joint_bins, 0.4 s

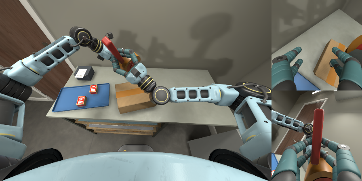R joints 71 40 -92 132 131 47 -12, 443 67 398, 62 70 34, 51 -69 51, 15, tips 19 -15 130, 19 16 130, -19 12 130, -19 -19 131. L joints 79 45 -71 91 -87 62 -94, 594 100 270, 34 -55 -76, -74 -65 14, 77, tips 19 46 131, 19 -47 131, -19 -47 131, -19 47 131. Torso joints 787. Base. Head 0 55. Camera 126 -2 616, 57 0 -82, 0 -100 0

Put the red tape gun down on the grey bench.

128 127 128 129 129 129 127 1 128 128 128 128 128 128 128 128 128 128 128 127 128 129 128 130 128 128 128 177 128 128 128 128 128 128 128 128 128 128 128 128 128 139 83 151 128 128
